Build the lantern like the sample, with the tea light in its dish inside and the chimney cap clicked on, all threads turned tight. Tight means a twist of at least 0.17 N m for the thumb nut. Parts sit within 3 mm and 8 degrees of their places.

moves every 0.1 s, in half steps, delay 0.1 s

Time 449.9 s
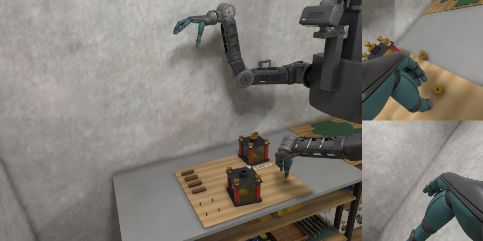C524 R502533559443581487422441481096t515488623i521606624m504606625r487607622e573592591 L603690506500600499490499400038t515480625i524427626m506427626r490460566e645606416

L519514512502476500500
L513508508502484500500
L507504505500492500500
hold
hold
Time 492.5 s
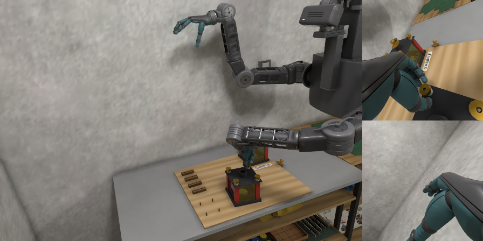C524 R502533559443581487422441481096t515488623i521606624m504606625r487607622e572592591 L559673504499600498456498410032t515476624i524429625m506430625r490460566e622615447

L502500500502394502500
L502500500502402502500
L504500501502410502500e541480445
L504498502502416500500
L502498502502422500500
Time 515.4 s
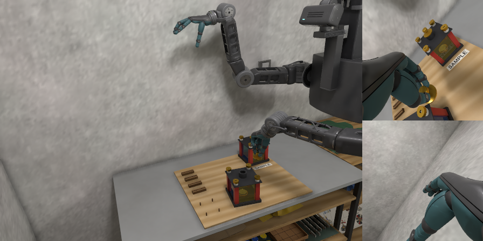C524 R502533559443581487422441481096t515488623i521606624m504606625r487607622e572592591 L571662507483598494522498403011t515466624i524442625m506439625r490457556e642611420

L426466436506492485500
L433480443506492487500e475492521
L444498452504494488500e475494523
L460516465501496490500
L475528479501496494500
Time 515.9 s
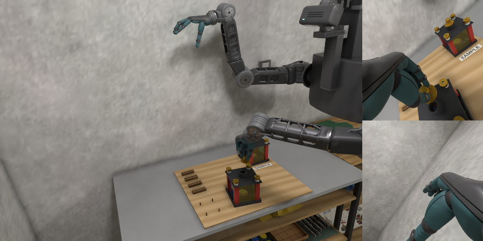C524 R502533559443581487422441481096t515488623i521606624m504606625r487607622e572592591 L553656491497600500529500404011t515466624i524442625m506439625r490457555e636609425

L487532490500498498500
L497526496
L500516500
hold
hold
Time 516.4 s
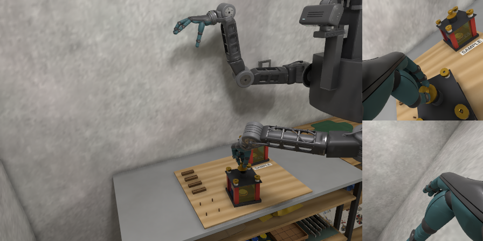C524 R502533559443581487422441481096t515488623i521606624m504606625r487607622e572592591 L550662488500600500531500405011t515466624i524442625m506439625r490457555e635612427

hold
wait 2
L502502500
L502504500
L502510500
L502514500
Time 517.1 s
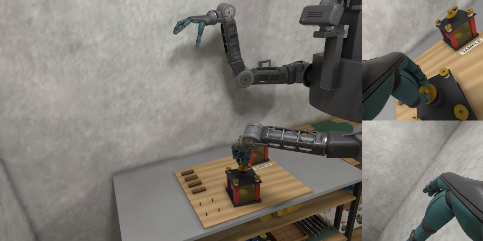C524 R502533559443581487422441481096t515488623i521606624m504606625r487607622e572592591 L550663489500600500531500405011t515466624i524442625m506439625r490457555e635612427

L500518500
L500518500
L500514502
L500512502
L500512500
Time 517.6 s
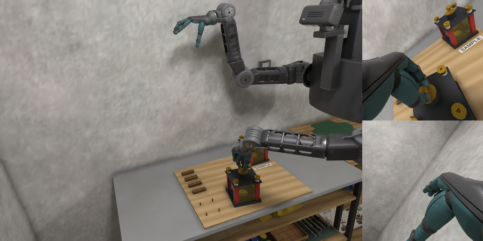C524 R502533559443581487422441481096t515488623i521606624m504606625r487607622e572592591 L550666489500600500531500405011t515466624i524442625m506440625r490457555e635614427

L500516500
L502520500
L502522500
L502526498
L502528498
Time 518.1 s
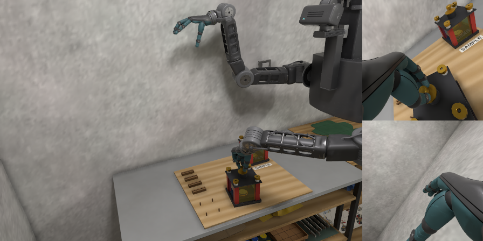C524 R502533559443581487422441481096t515488623i521606624m504606625r487607622e572592591 L550667489499600500531501405011t516467624i524442625m506440624r490457555e635615427

L502530498
L502530498
hold
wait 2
L502522498
L502518498
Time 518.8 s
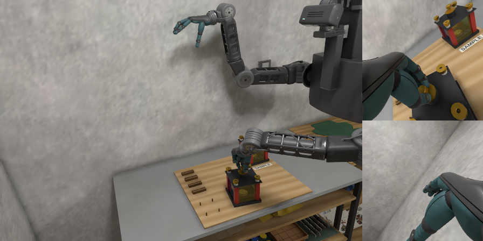C524 R502533559443581487422441481096t515488623i521606624m504606625r487607622e572592591 L550668489499600501531501405011t516468624i524443624m506442623r490457555e635616428

L502512498
L502504498e496490499
L502500498e498490498
L502496498
L502494498
hold
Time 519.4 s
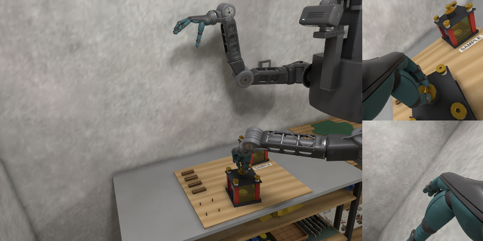C524 R502532559443581487422441481096t515488623i521606624m504606625r487607622e572592591 L550668489500600500531500405011t515468624i524442625m506441624r490457555e635614427

hold
Lt501491498i499504499m500504499
Lt500501500i500501500m500501500
Lt500502500i500498500m500498500
Lt500504500i500496500m500496500
Lt500510500i500489500m500490500r500501503
Lt500509500i500489500m500489500r500502506
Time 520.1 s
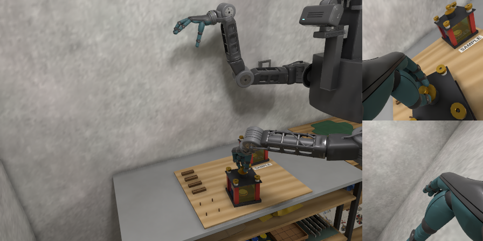C524 R502533559443581487422441481096t515488623i521606624m504606625r487607622e573592591 L550667489500600500531500405018t515471624i524438625m506437625r490457556e635614427

Lt500506500m500493500r500503507
Lm500498500r500502506
Lr500500505
hold
L500496500
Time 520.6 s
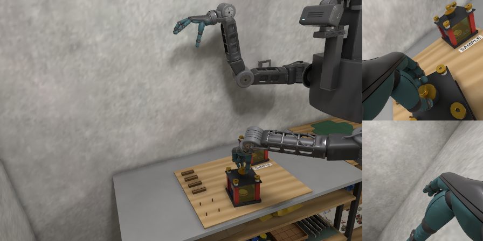C524 R502533559443581487422441481096t515488623i521606624m504606625r487607622e572592591 L550667489500600500531500405035t515478624i524428625m506428625r490460565e635614427

L502488500r500500501
L504478502t500501500i500499500m500499500
L508472503
L514464504t500503500i500497500m500497500
L519458507
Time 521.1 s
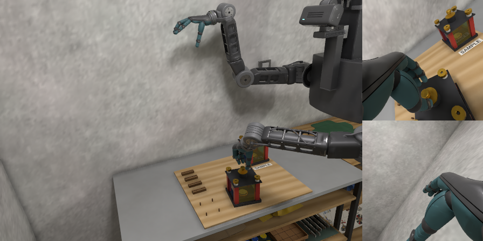C524 R502533559443581487422441481096t515488623i521606624m504606625r487607622e572592591 L552662489500600500531500405036t515479624i524428625m506428625r490460566e636613426

L521456507t500505500i499496500m500495500
L523458507
L525458507t500505500i500495500m500495500
L525458509e510478487
L525460507t500505500i500495500m500496500e510476487
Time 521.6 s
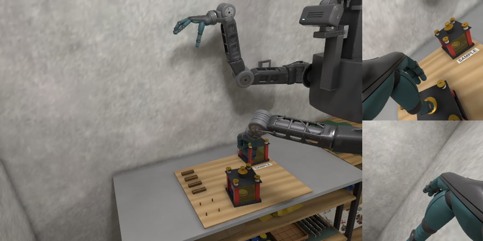C524 R502533559443581487422441481096t515488623i521606624m504606625r487607622e572592591 L558651491500600500531500405048t515485624i524422625m506421625r490460566e638608423

L525460509t500503500
L523464507t500504500i500496500m500496500
L519468507
L514474504
L510482503
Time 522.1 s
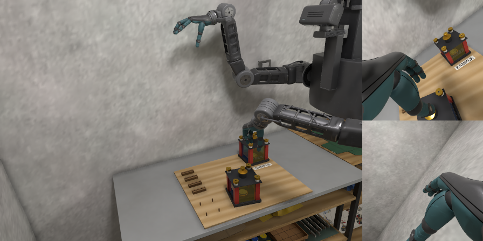C524 R502533559443581487422441481096t515488623i521606624m504606625r487607622e572592591 L564641493500600500531500405058t515490624i524416625m506416625r490460566e641604420

L506490503t500501500
hold
hold
hold
hold
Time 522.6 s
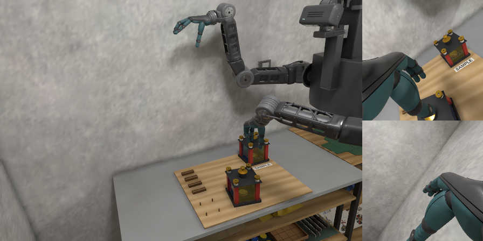C524 R502533559443581487422441481096t515488623i521606624m504606625r487607622e572592591 L565640494500600500531500405059t515491625i524416625m506416625r490460566e641603419

hold
hold
hold
hold
hold
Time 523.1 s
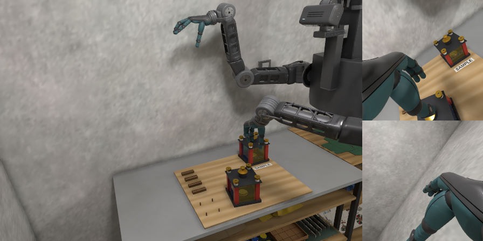C524 R502533559443581487422441481096t515488623i521606624m504606625r487607622e572592591 L565640494500600500531500405060t515491625i524416625m506416625r490460566e641603419

done
